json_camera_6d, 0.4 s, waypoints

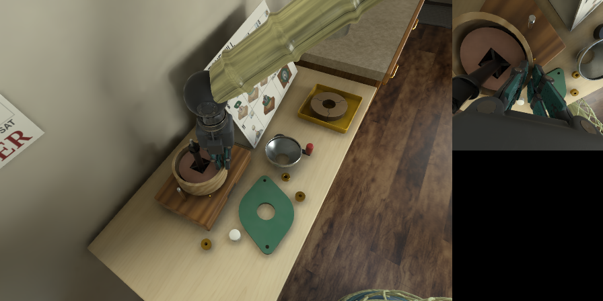R -10 22 658, 12 56 82, 99 -6 -11, 11. Camera 675, -12 -57 -82
{"arm": {"position": [-0.010, 0.022, 0.658], "rotation": [0.011, -0.826, 0.563, 0.993, -0.058, -0.105], "gripper": 0.011}}

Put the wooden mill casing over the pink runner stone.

{"arm": {"position": [-0.008, 0.023, 0.657], "rotation": [-0.002, -0.826, 0.563, 0.992, -0.070, -0.100], "gripper": 0.007}}
